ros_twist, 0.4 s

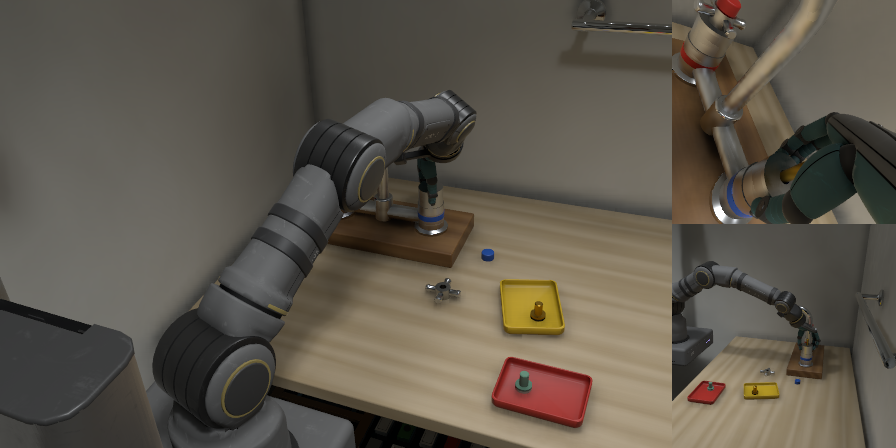R 662 -27 106, 1 1 -100, 87 50 1, 38, tips 13 12 105, 18 62 105, 3 63 105. Base. Camera -385 -404 763, 74 40 -54, 43 -90 -8

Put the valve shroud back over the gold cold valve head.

twist: {linear: {x: 0.001, y: -0.005, z: 0.008}, angular: {x: 0.00, y: 0.00, z: -0.01}}
gripper: {position: 0.047}
thumb: {thumb_x: -0.001, thumb_y: -0.018, thumb_z: 0.000}
index: {index_x: 0.000, index_y: 0.019, index_z: 0.000}
middle: {middle_x: 0.000, middle_y: 0.018, middle_z: 0.000}
cmd_vel: {linear: {x: 0.000, y: 0.000}, angular: {z: 0.000}}
